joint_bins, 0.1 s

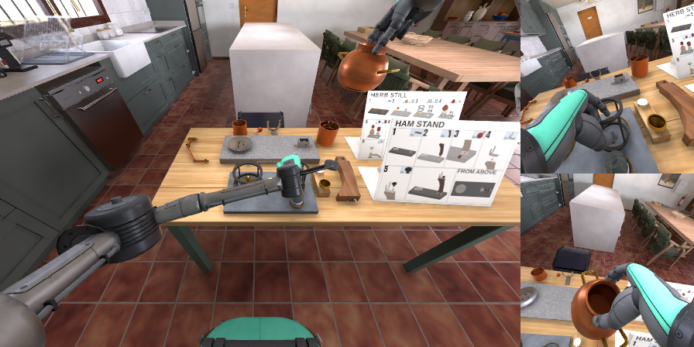R joints 107 28 -48 32 64 -79 23, 726 -312 1197, 10 40 -91, 96 -27 -1, 68, tips 14 4 124, 23 87 126, 6 87 125, -10 43 56, -22 42 51. L joints 64 10 -80 87 7 -67 99, 565 -138 853, 27 -37 -89, -96 -15 -23, 19, tips 15 -23 124, 16 -70 125, 6 -44 70, -10 -40 68, -21 -39 59. Torso joints 238. Base. Head 0 38. Camera 144 -1 1291, 70 0 -71, 0 -100 0

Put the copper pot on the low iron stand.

128 128 128 128 128 128 128 143 128 128 128 128 128 128 128 128 128 128 128 128 128 128 128 132 132 127 134 132 125 129 52 128 129 128 128 128 128 128 128 129 128 128 128 128 128 128 128 128 128 128 128 128
